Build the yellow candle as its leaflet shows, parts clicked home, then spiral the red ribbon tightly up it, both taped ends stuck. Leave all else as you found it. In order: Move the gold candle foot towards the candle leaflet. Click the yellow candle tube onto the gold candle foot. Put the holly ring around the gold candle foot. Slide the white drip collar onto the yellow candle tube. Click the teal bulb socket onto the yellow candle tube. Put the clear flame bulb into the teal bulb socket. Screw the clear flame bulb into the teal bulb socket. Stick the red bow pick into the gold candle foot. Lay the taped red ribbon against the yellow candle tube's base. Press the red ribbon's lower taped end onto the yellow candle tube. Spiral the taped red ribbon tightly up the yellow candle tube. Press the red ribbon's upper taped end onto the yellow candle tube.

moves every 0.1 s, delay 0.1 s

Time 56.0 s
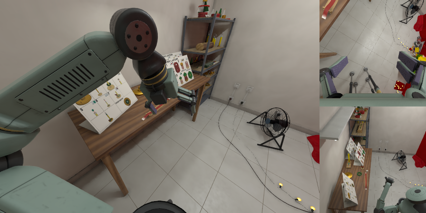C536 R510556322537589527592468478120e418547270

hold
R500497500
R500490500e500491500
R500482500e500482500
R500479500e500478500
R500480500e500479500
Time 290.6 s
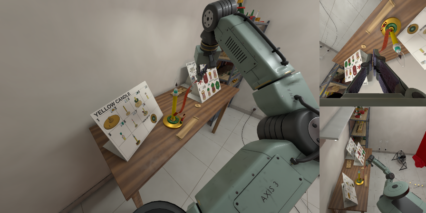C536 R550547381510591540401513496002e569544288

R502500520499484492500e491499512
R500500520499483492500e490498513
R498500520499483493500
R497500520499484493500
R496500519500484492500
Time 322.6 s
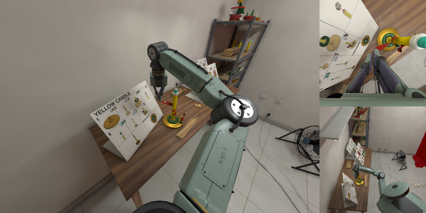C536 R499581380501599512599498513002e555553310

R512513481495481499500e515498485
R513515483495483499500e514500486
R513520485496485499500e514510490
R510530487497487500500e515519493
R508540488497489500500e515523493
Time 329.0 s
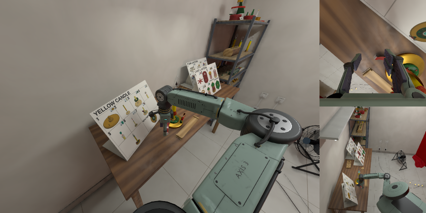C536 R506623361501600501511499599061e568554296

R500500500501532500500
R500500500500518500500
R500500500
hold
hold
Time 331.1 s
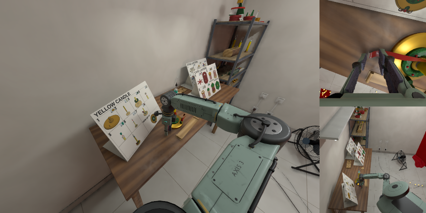C536 R511633366500600500531500595033e569560298

R500504500
R500505500
R500505500
R500505500500499500500
R500505501
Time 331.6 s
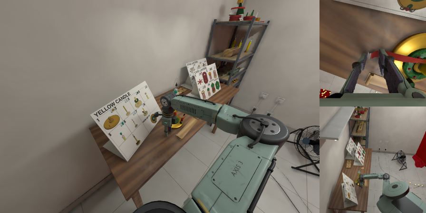C536 R511635367500600500531500595033e569561298

R500500500500500500500
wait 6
R500501500
R500503500
R500504500
R500505500
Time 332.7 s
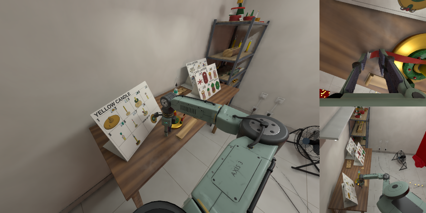C536 R511636367500600501531499595033e569561298

hold
hold
R500505499499500500490
R500504499499500500490
R500504499499500500490
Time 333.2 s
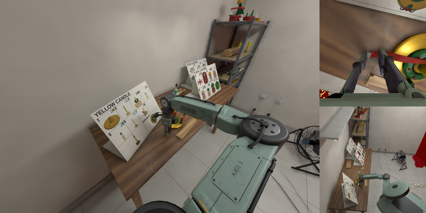C536 R511636367500600502531498595025e569561298

R500504499498500500490
R500504499498500500490
R500504500499500500491
R500504499499500500494
R500504499
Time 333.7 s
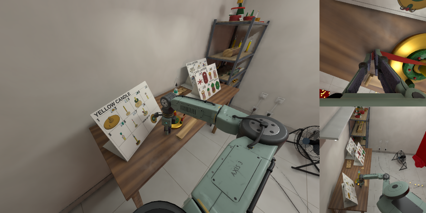C536 R511636367500600501531499595005e569561298

hold
hold
R500504499
hold
hold
hold
R500505499
hold
R500504499
hold
hold
hold
hold
R500505499
hold
R500504499
hold
hold
hold
R500505499
hold
hold
R500504499
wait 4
R500505499
hold
hold
R500504499
hold
hold
hold
R500505500
hold
R500504499
hold
hold
R500505499
hold
hold
R500504499
hold
hold
R500505499
hold
hold
hold
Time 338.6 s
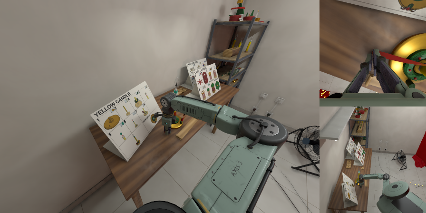C536 R511636367500600501531499595003e569562299

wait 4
R500497501500500500500
R501491502
R501476503500500500495
R502462504
R503453505501500500500e496477495
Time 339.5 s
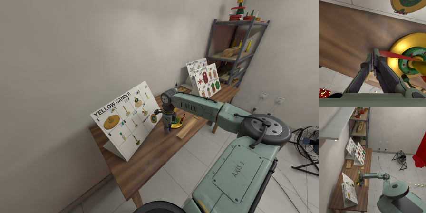C536 R512626368500600501531499595002e569558298

R503449505e494474495
R503446505502500499500e493475495
R503446506502499499500
R504449506502498499500e496493501
R504456506503497499500
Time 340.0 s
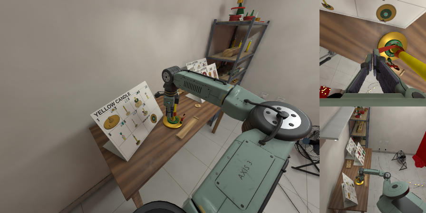C536 R514598371501600505529495595001e566547295

R507466507505492498500
R510476507506487497500
R512487504505484497500
R513495501503483497500
R514500499501482497500
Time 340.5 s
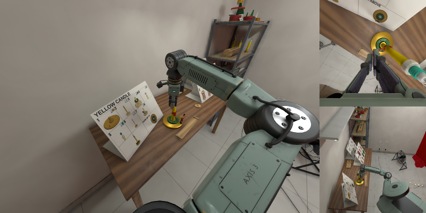C536 R519586373503599513506486599001e568546293

R515500499500481497500
R514500499500481497500e506504493
R514501500501482497500e506503492
R514500502502482496500
R514500504502481496500
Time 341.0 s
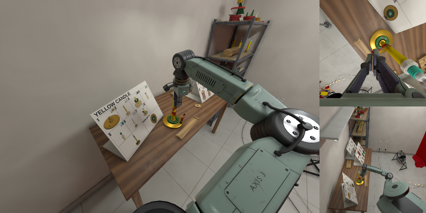C536 R527586373504599516470486594001e571549289

R513500504501481496500
R513500505501481496500
R512500506501482496500
R512500508501482495500e502503499
R511500509501481495500e501501499
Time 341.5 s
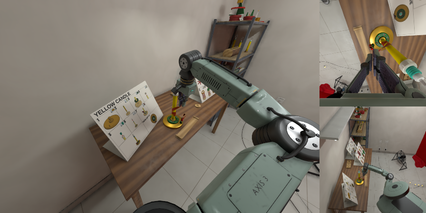C536 R534586376505598520439487578001e573552288

R510500509501481495500e501502500
R510501509502481495500e501504501
R509500510502481495500e500504503
R508500511501482495500e499503503
R507500511500481495500e498501504
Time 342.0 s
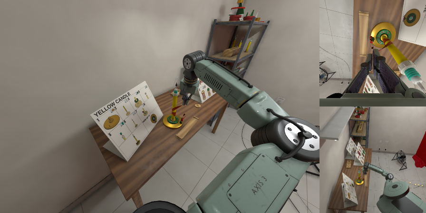C536 R539586381506597524415493551001e573554289

R507500511500481495500e497496503
R506500512500482495500e496496504
R505500513499482495500e494499508
R505500514497482495500e492500512
R504499514496482496500e490500514
